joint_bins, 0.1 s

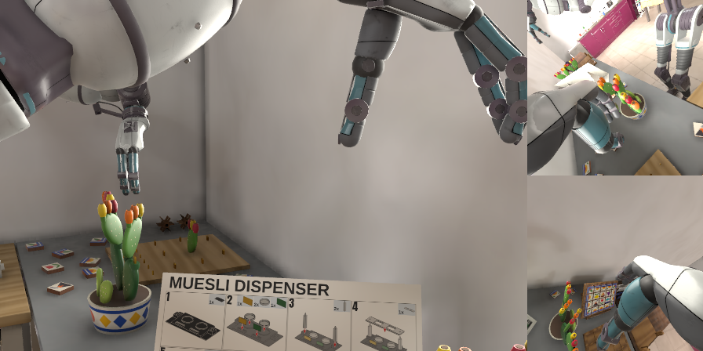R joints 71 69 -32 92 47 -91 42, 697 -651 561, 8 -6 -99, 80 -59 10, 119, tips 21 -14 152, 30 130 154, 6 130 155. L joints 110 71 -114 101 127 -65 -86, 556 371 291, 6 1 -100, 18 98 2, 34, tips 21 -31 153, 34 -85 155, 9 -85 155. Torso joints 558. Camera 363 -1115 629, 34 92 -21, 94 -35 1

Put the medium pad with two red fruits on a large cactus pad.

128 128 128 128 128 128 128 255 128 128 128 128 128 128 128 128 128 131 136 123 134 119 144 152 73 128 128 128 128 128 128 128 128 128 128
